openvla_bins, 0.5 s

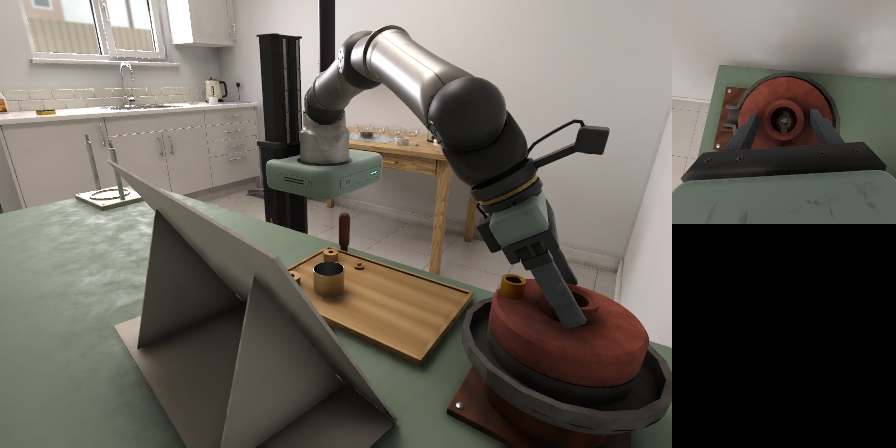R 252 76 411, 52 85 6, -44 32 -84, 74. Base. Camera 374, 0 -93 -36

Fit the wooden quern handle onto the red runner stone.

120 103 134 127 118 126 164 128 128 128
